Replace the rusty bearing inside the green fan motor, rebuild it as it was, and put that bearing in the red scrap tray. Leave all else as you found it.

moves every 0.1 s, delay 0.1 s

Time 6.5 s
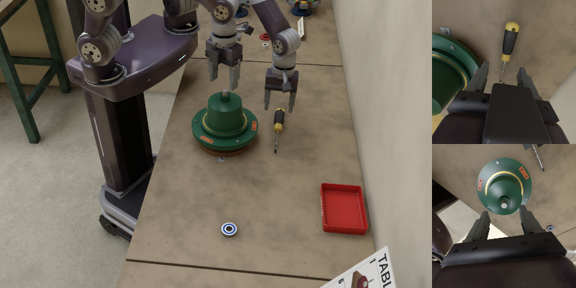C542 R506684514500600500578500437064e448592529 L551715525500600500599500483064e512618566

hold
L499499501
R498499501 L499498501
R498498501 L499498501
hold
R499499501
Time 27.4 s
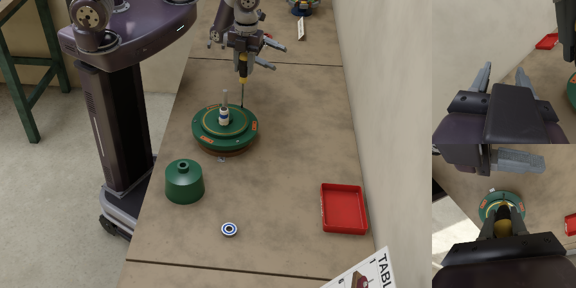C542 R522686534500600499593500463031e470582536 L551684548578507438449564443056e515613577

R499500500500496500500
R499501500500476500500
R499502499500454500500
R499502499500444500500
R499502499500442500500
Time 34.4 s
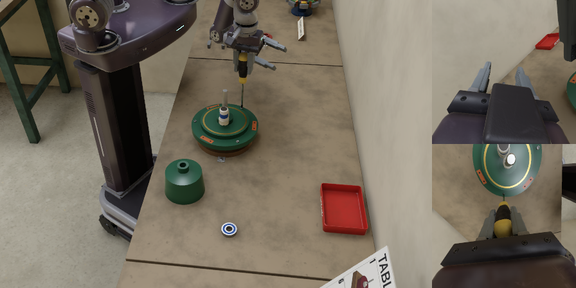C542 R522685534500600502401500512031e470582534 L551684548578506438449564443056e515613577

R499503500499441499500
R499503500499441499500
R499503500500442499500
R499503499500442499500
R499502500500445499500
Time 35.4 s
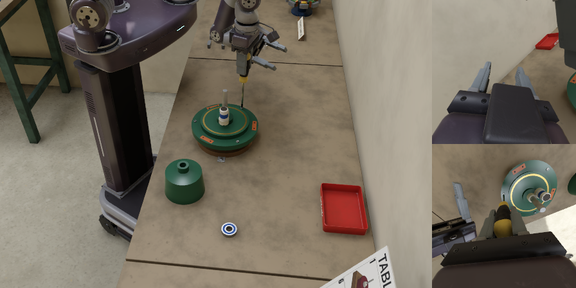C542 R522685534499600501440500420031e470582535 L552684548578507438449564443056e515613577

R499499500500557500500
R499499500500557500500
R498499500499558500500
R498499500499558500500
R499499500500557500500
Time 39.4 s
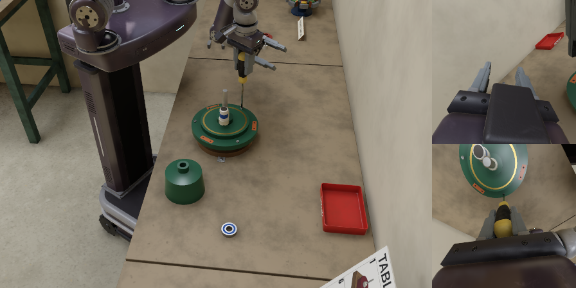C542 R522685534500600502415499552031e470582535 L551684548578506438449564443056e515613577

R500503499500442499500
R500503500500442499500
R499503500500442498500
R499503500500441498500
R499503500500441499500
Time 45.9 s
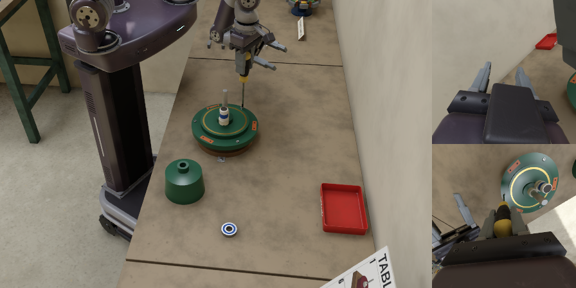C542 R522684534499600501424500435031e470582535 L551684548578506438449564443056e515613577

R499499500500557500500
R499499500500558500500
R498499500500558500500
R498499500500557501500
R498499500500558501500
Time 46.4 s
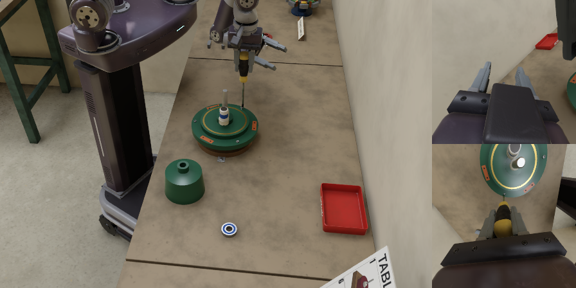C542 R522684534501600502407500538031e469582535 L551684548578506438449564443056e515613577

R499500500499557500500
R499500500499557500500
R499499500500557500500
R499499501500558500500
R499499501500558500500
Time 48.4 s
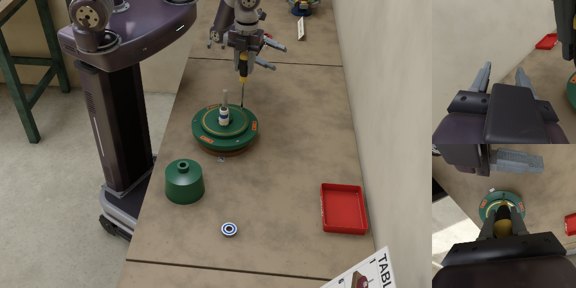C542 R522685534500600499597500477031e470582535 L551684548578507438449564443056e515613577

R499502499500442500500
R499502499499440500500
R499502499499440500500
R499502499499440499500
R499502499499440499500
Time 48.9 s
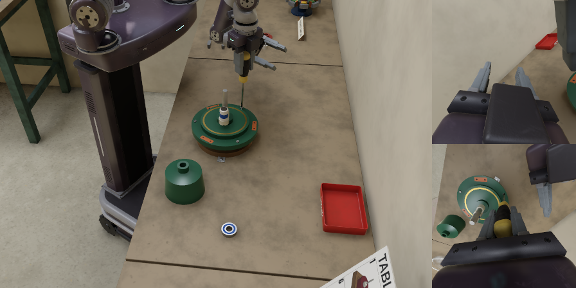C542 R522685534501600500565499576031e469582535 L551684548578506438449564443056e515613577

R499502499499440499500
R499502499499440499500
R499503499499440499500
R499503499499440499500
R499503499499440499500
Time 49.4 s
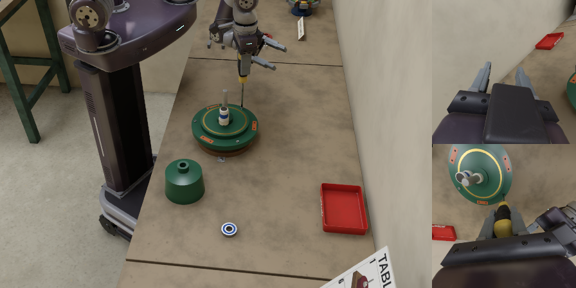C542 R522685534501600502459499591031e469582535 L551684548578506438449564443056e515613577

R499503499499440499500
R500503499499440499500
R500503499499440499500
R500503499500440499500
R499503499500439498500
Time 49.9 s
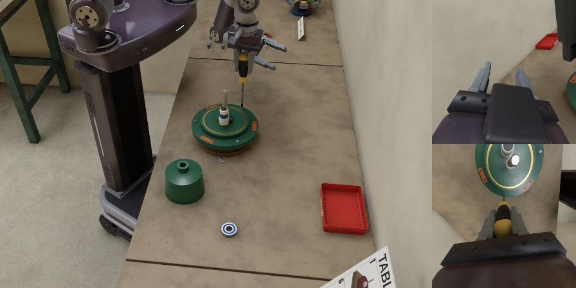C542 R522685534499600502400499504031e470583534 L551684548578506438449564443056e515613577

R499503500500440498500
R500503500500440499500
R500501500500444499500
R499494500500465499500
R499486500500490499500
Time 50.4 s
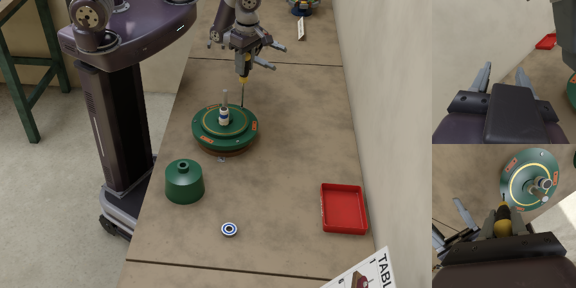C542 R522684534498600501440500420031e470583535 L552684548578507438449564443056e515613577

R497482501499521499500
R493486503499544499500
R489492506500554500500
R485497508500556500500
R480499509500557500500
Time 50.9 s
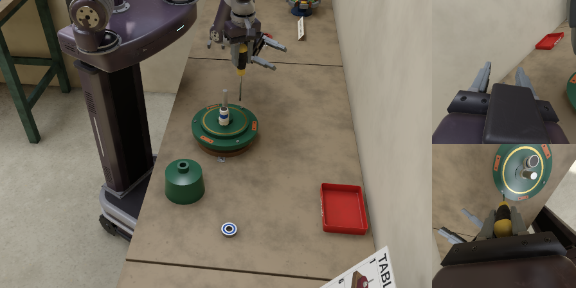C542 R518679536501600501401501483031e464578536 L551684548578506438449564443056e515613577

R476499508500556500500
R472499505500557501500
R469499502501557501500
R467499498501557500500
R468499494500557500500
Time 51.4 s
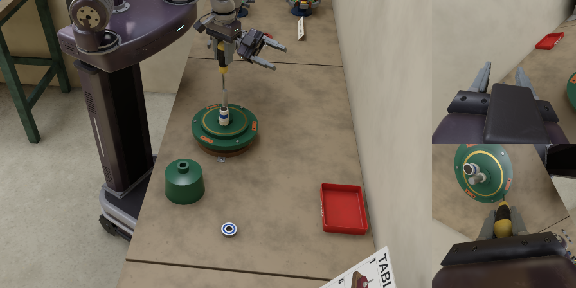C542 R503679538502600501438501578031e454571537 L551684548578506438449564443056e515613577

R468499489500556501500
R470499484500556501500
R474499480500556501500
R478499479500556501500
R483499478500557501500
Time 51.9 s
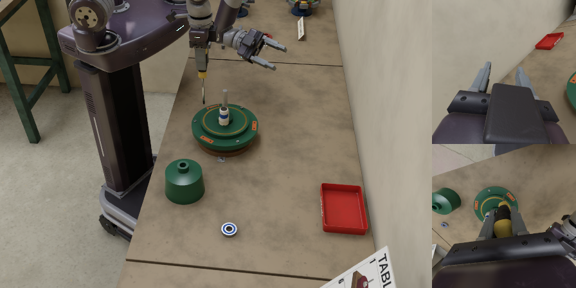C542 R489679529502600500538499592031e444568533 L551684548578506438449564443056e515613577

R487499478499557500500
R491500480499557500500
R494500483500556500500
R496499488500556501500
R498499493499557501500
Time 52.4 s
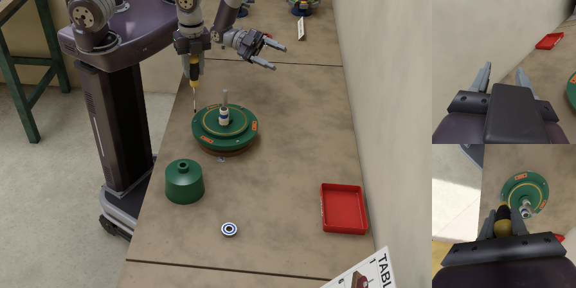C542 R484679519500600499599500511031e443567530 L551684548578507438449564443056e515613577

R499502497499557500500
R499506499499552500500
R499507500500533500500
R500506501500512499500
R499503501
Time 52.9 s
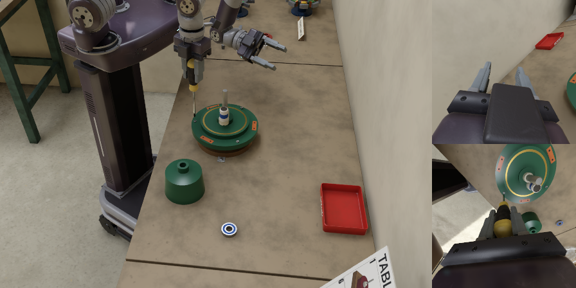C542 R485682518500600499581500442031e445569529 L551684548578507438449564443056e515613577

Re508497498
hold
hold
hold
hold
R499502500
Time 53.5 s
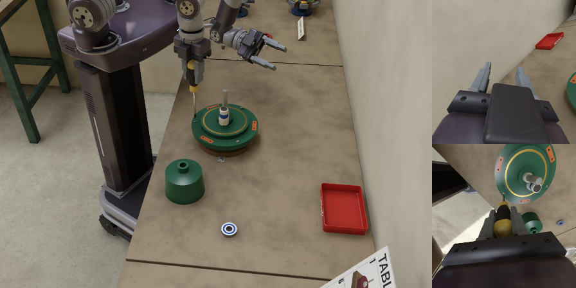C542 R484682518500600499582500442031e446568529 L551684548578507438449564443056e515613577

R499504500
R499507500
R499508500
R499505501
R499501501
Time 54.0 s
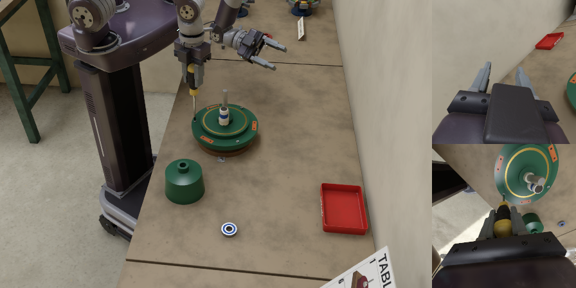C542 R484686518500600499582500442031e449570528 L552684548578507438449564443056e515613577

hold
hold
R499501500500476500500
R499501501500452500500
R499502501500443499500
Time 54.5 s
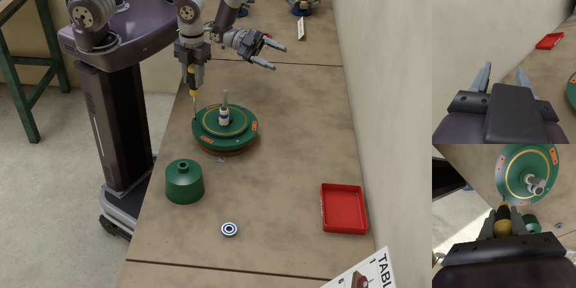C542 R484686518500600499593499464031e449570528 L551684548578507438449564443056e515613577

R499501500501442500500
R499500500501442500500
R499501500500442500500
R499501501500443500500
R498501500500442499500
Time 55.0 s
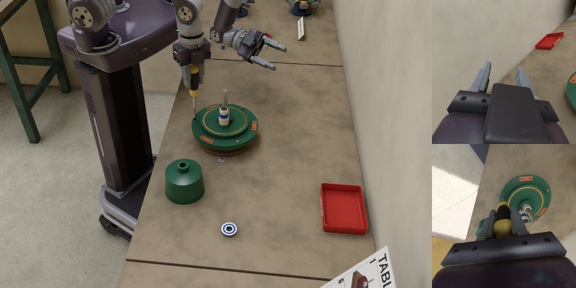C542 R484686518501600500575499566031e448570527 L551684548578507438449564443056e515613577

R498501500500442499500
R499501500500442500500
R499501500499443500500
R499501500500442499500
R499501500500442499500
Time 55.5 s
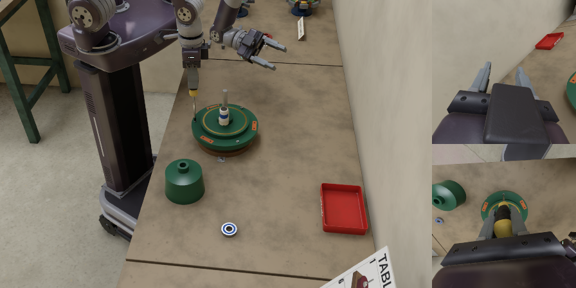C542 R484686518501600501477499597031e448570527 L551684548578507438449564443056e515613577

R499501500500442499500
R499501500500442499500
R500501500500443499500e504500499
R500501500499442499500
R500501500500442499500
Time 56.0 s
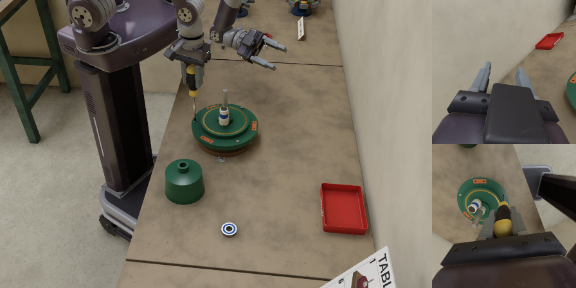C542 R484686518500600502403499524031e449570527 L551684548578506438449564443056e515613577

R500501500500442499500
R499501501500442499500
R499501501500442499500
R499500500500446499500
R499498500500467499500
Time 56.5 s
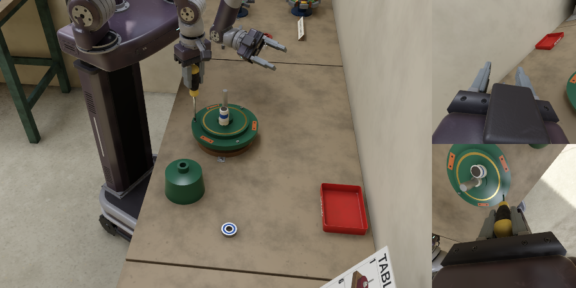C542 R484686518499600500434499425031e449570527 L551684548578507438449564443056e515613577

R499495500500492500500
R500494500500522500500
R499497501499546500500
R499499501499555500500
R499499501500557500500
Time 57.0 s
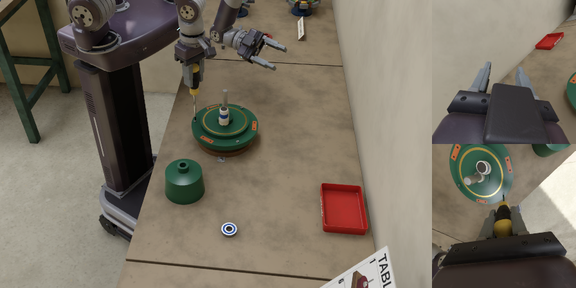C542 R484685518499600500416499445031e448569527 L551684548578507438449564443056e515613577

R499499500500558500500
R498499500500557500500
R498499501500557500500
R499499501500558501500
R499499501500557501500
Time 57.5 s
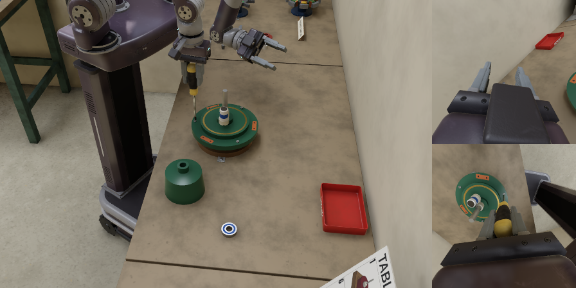C542 R484685518501600502413500549031e448569527 L551684548578507438449564443056e515613577

R499499501499558500500
R499499501499557500500
R499499501500557500500
R499499501500557500500
R499499500500558500500
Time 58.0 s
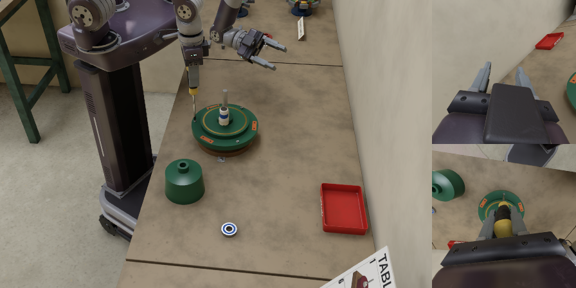C542 R484684518501600501503499600031e447569528 L551684548578507438449564443056e515613577

R500499500500557500500
R499499501500558500500
R499499501500558500500
R499499501500557500500
R499499500500558500500
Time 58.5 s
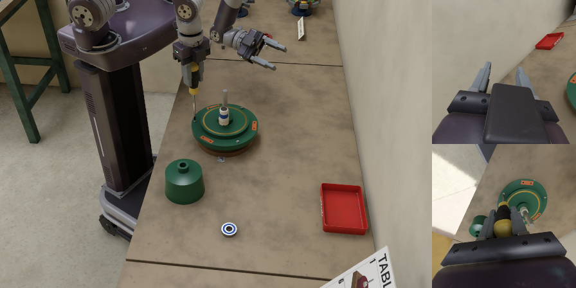C542 R484684518501600500590499543031e448569528 L551684548578507438449564443056e515613577

R500499500499558500500
R500499500499558500500
R499500501500554500500
R499502501500533500500
R499504500500511500500
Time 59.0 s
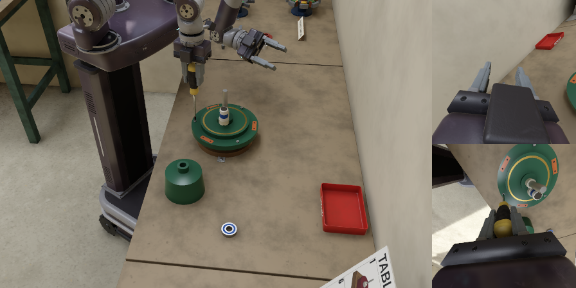C542 R484685518500600499584500446031e448569528 L551684548578507438449564443056e515613577

hold
hold
hold
R499501501500477500500
R498502501500452500500
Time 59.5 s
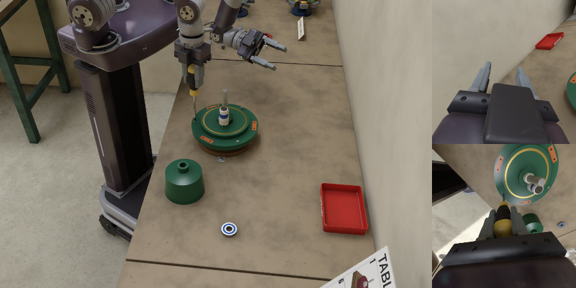C542 R485686518500600499584499446031e449570528 L551684548578507438449564443056e515613577

R498502501500443500500
R498502500500443500500
R499502500500442500500
R499502500500441500500
R499502500500442500500
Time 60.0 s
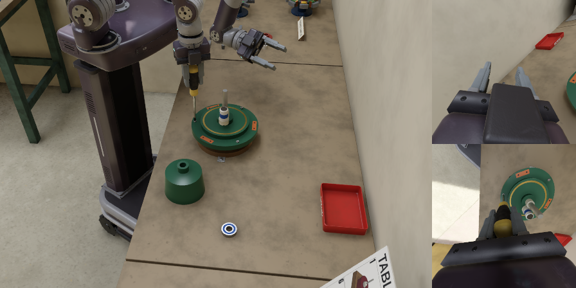C542 R484686518501600500588499548031e449569528 L551684548578506438449564443056e515613577

R499502499500443500500
R499502499500442500500
R499502500500442499500
R499502500499442499500
R499502500499441499500
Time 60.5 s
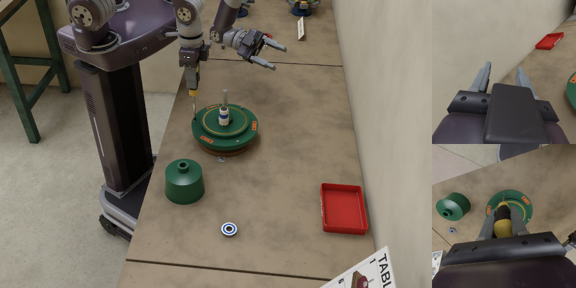C542 R484686518501600502499498600031e448569527 L551684548578506438449564443056e515613577

R499502500500442499500
R500502499500442499500
R500502500500442499500
R500502500500442499500
R499502500500441499500
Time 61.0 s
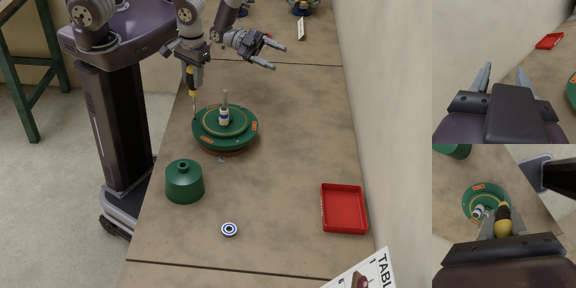C542 R484686518500600502411499545031e449570527 L551684548578506438449564443056e515613577

R499502500500442499500
R500503501500442499500
R500503501500441499500
R499503500500441499500
R499502500500446499500
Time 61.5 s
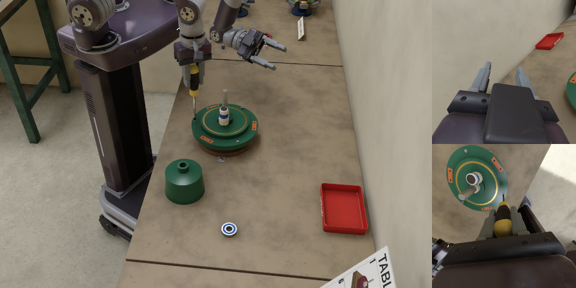C542 R484686518499600501419499441031e449570527 L551684548578506438449564443056e515613577

R499499500500467500500
R500496500500492500500
R499496500500522500500
R499497501500545500500
R499499501500555500500
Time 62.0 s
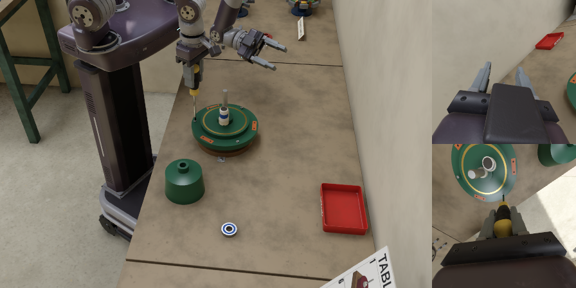C542 R484685518499600501429500429031e448570527 L552684548578507438449564443056e515613577

R499499500499557500500
R499499500499557500500
R499499501500557500500
R498499501500558500500
R498499501500558501500
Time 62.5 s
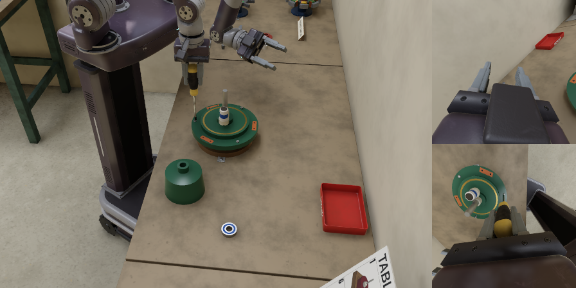C542 R484685518500600502404500528031e448569527 L551684548578507438449564443056e515613577

R499499501500558501500
R499499501500557500500
R499499501499557500500
R499499501499557500500
R500500501500558500500
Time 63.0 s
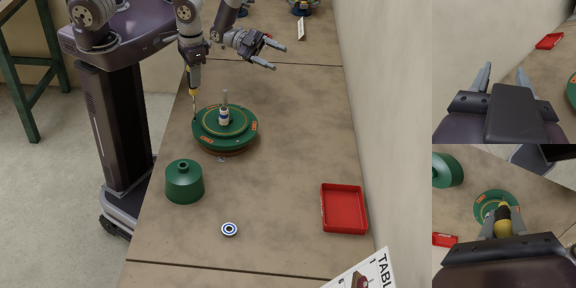C542 R484685518501600501481500598031e447569528 L551684548578507438449564443056e515613577

R499500500500558500500
R499499500500558500500
R499499501500557500500
R499499501500557500500
R499499501500558500500
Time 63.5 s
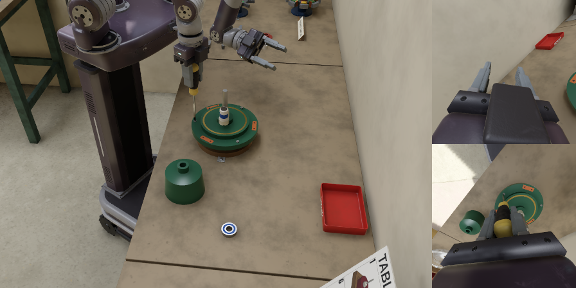C542 R484685518501600500578499562031e448569528 L551684548578507438449564443056e515613577

R500499500500558500500
R500499500499558500500
R499499500499558500500
R499499501500553500500
R499502501500533500500
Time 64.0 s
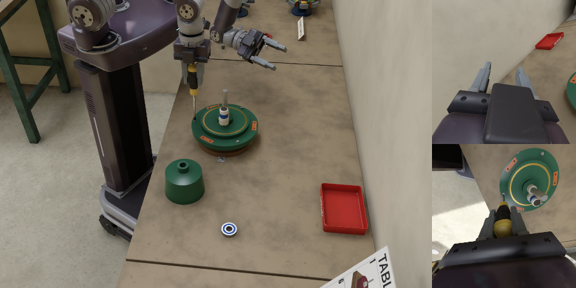C542 R484685518500600499591499460031e448569528 L551684548578507438449564443056e515613577

R499504500
R499503500500502500500
hold
hold
R498502500500475500500
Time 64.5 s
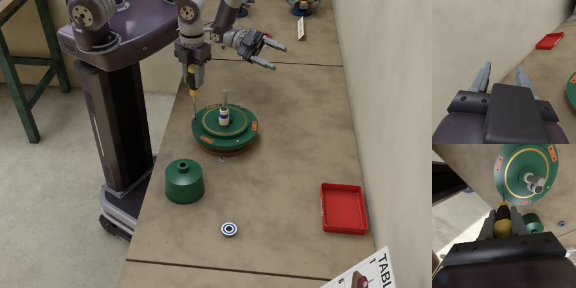C542 R485686518500600499581500442031e449570528 L551684548578506438449564443056e515613577

R498502501500451499500
R498503501500443499500
R499503500500442500500
R499503500500441500500
R499503500500441500500
